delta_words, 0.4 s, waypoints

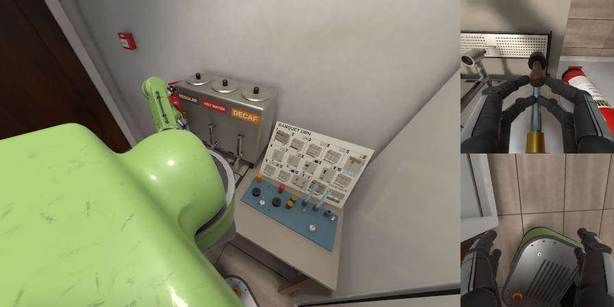R 289 1066 -181, 5 99 -14, -52 -9 -85, 126, tips 18 -74 147, 18 74 147, -18 74 147, -18 -74 147. L -263 527 689, 14 96 24, -87 0 50, 21, tips 18 18 147, 18 -19 147, -18 -8 143, -18 6 143. Base. Head 58 46. Camera 1502, 0 72 70, 100 0 0

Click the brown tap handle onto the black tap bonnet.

R right 0 tipaway 0t500500500i500500500m500500500r500500500 L up 1 tipaway 0 open 12t500506500i500493500m500490501r500511501 B500500500
